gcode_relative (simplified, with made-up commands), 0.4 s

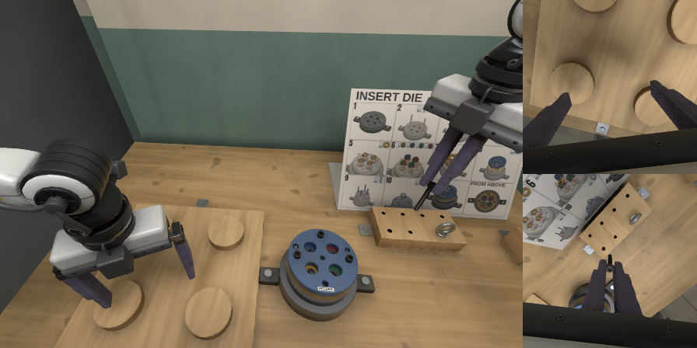R 467 -290 197, 1 0 -100, -83 -56 0, 12. L 326 203 71, 0 0 -100, 38 -92 0, 128. Base. Camera 153 3 501, 73 3 -68, 3 -100 0

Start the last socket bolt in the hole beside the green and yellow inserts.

T1 G91 G1 X-50.9 Y70.6 Z-0.1 A-0.1 B-0.4 C46.8 S0.0
